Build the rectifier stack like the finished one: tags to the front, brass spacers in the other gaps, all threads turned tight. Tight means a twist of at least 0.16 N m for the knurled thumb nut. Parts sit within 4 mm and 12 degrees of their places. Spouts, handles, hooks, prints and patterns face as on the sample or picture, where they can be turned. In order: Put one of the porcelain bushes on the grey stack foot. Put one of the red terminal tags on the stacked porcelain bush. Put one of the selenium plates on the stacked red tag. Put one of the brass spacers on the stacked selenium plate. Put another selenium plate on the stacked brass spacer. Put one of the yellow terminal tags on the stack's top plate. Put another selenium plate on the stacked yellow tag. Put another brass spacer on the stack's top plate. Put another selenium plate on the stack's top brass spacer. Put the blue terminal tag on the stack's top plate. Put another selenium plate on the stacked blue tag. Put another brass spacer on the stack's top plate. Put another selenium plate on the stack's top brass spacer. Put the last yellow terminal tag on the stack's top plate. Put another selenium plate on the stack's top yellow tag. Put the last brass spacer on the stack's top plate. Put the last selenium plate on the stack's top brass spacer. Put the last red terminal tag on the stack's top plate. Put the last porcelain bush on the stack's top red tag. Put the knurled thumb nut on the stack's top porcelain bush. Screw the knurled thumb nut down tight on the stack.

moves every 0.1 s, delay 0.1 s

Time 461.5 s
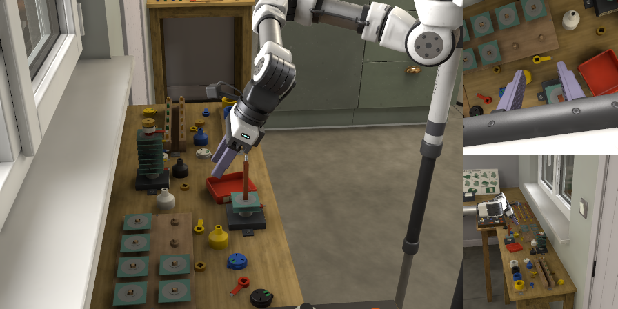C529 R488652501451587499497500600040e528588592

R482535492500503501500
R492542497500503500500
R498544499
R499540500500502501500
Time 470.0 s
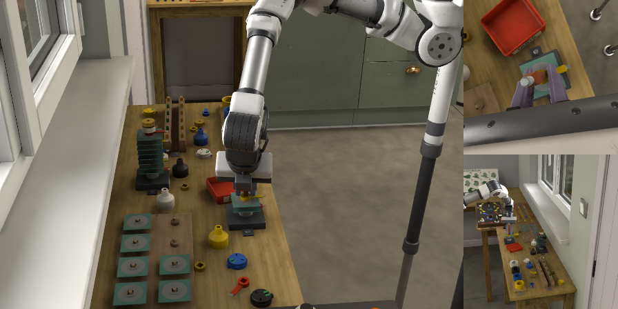C529 R506671510504587550600500492020e529569551

hold
hold
hold
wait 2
R500498498500498500500
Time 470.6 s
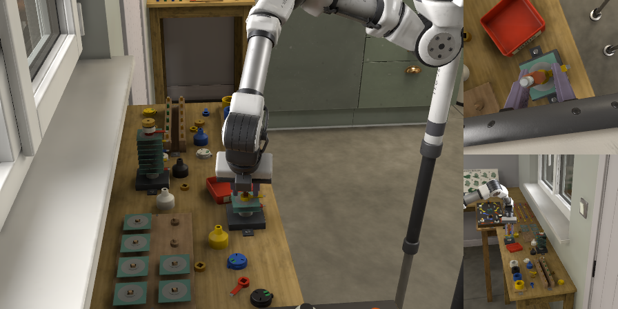C529 R506671510504587550600500492032e529569551

R499497494500495500500e498504501
R498494488500490500500e497508501
R498493484500486500500e496511501
R497491480500482500500e496512500
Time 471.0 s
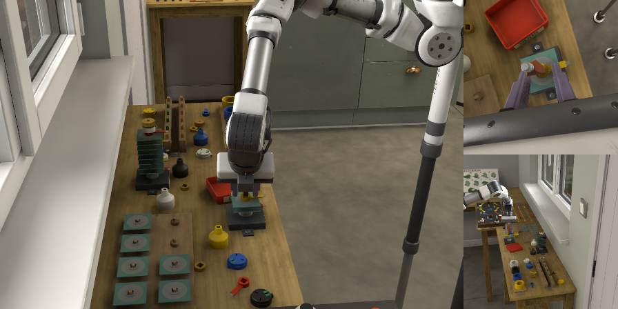C529 R506669507499587550600500502032e528570551

R497490477500480500500e495514499
R496490477500480500500e498508495
R495491477500480500500e501501491
R492494478500480500500
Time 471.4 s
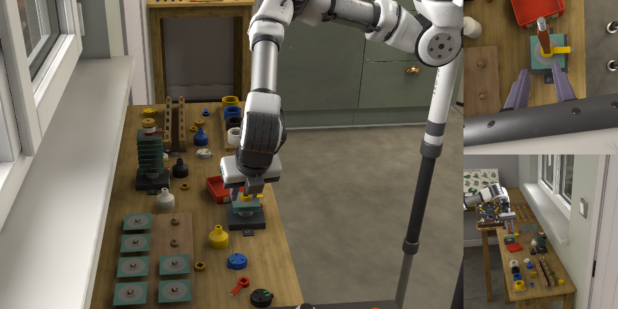C529 R504665498486587548596500528032e527575551

R489498480500479500506e500504493
R485503482500479500500e498509496
R482506483500480500509e498509497
R480507483499480500500e499506495
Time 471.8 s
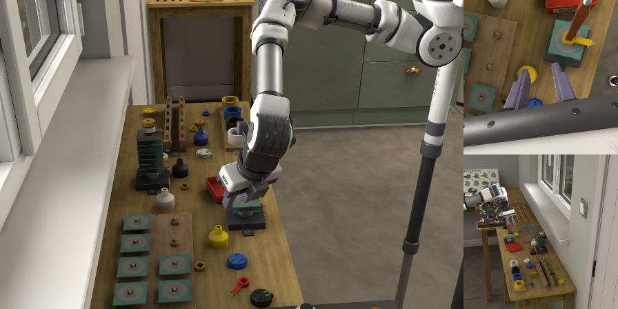C529 R500665490473587542584499554032e527576547

R480508484500480500513
R480508484500480500500
R480508484500480500504
R480507484499479500500
